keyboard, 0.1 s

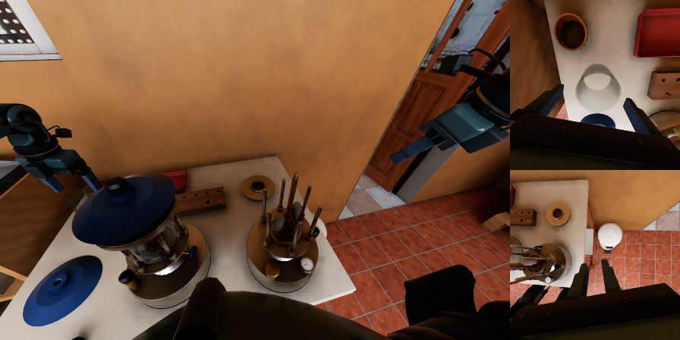R 302 198 284, -20 90 38, 88 0 48, 25. L -514 357 344, -1 100 0, 100 1 -3, 110. Base. Camera 488, 0 64 77, 100 0 0

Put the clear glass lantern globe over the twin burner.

L> d2 f6 s1
